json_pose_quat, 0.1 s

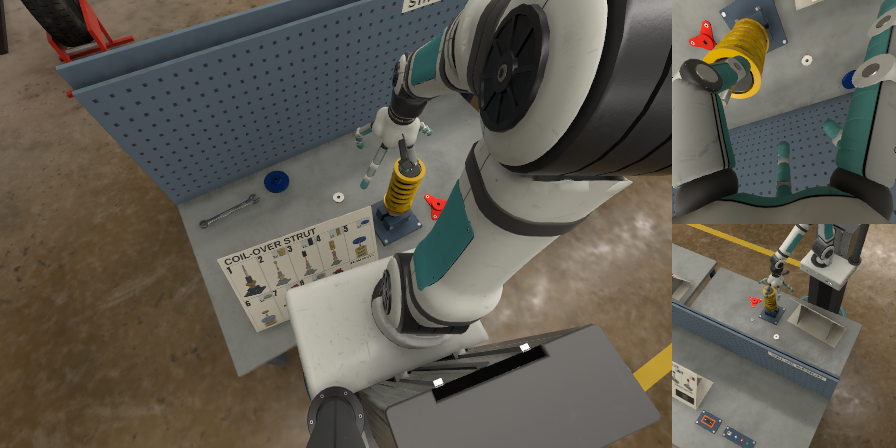R 435 -115 381, 20 -1 -98, 90 39 18, 112, tips 0 -67 147, 112 -36 130, 37 51 147, -37 50 147, -112 -37 130. Base. Head -19 64. Camera -1 167 982, 42 -14 -90, -32 -95 0
{"arm": {"position": [0.435, -0.115, 0.381], "rotation": [0.085, 0.550, 0.829, 0.051], "gripper": 0.112, "thumb": [0.000, -0.067, 0.147], "index": [0.112, -0.036, 0.130], "middle": [0.037, 0.051, 0.147], "ring": [-0.037, 0.050, 0.147], "little": [-0.112, -0.037, 0.130]}, "base": [0.000, 0.000, 0.000], "head": [-0.329, 1.112]}

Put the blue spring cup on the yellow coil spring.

{"arm": {"position": [0.460, -0.076, 0.360], "rotation": [0.135, 0.564, 0.810, 0.084], "gripper": 0.111, "thumb": [0.000, -0.064, 0.147], "index": [0.113, -0.036, 0.129], "middle": [0.037, 0.052, 0.147], "ring": [-0.037, 0.051, 0.147], "little": [-0.114, -0.037, 0.129]}}
